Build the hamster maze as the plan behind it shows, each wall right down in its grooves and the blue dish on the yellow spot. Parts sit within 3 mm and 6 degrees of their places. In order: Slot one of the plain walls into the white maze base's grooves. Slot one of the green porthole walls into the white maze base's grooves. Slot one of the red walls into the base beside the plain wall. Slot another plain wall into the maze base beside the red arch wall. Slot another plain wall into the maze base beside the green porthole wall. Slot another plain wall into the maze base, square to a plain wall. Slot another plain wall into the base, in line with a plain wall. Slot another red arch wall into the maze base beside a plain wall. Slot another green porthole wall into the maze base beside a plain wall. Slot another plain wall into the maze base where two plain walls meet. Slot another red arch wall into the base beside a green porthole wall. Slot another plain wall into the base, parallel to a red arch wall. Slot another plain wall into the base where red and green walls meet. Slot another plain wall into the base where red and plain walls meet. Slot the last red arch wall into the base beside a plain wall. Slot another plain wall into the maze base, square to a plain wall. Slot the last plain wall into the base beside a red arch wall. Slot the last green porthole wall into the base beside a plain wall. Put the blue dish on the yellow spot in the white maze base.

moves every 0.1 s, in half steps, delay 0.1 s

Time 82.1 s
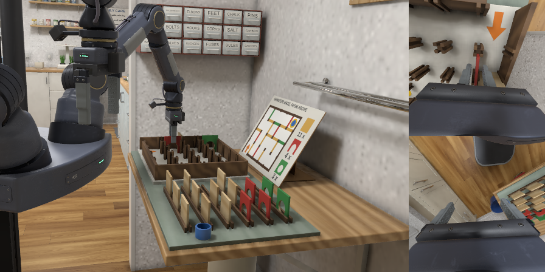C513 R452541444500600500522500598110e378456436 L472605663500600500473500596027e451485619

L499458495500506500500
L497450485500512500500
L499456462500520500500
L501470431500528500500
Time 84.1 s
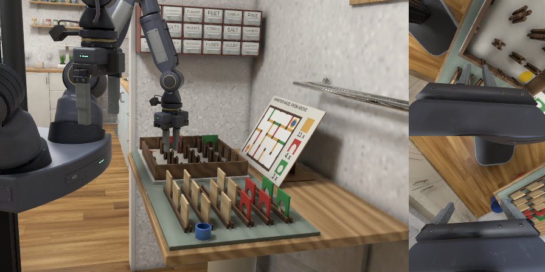C513 R452541443500600500522500598110e378456436 L476594578500600500578500562027e449462584

L505504401500536500500
L503508400498536499500
L500522417498534499500
L503538437498534499500
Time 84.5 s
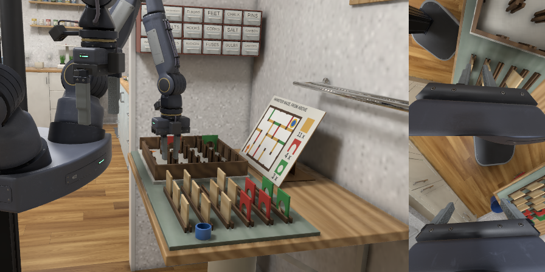C513 R452541443500600500522500598110e378456436 L477595557500600500592500540027e457464572

L501550463500524500500
L499552486
L498542499
L499524502
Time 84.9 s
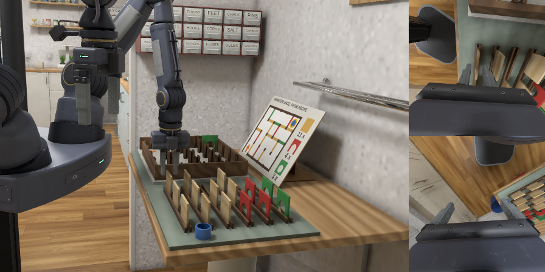C513 R452541443500600500522500598110e378456436 L477607550500600500596500527027e467471562

L499510502
hold
L497500501
hold
L497500501500500500473
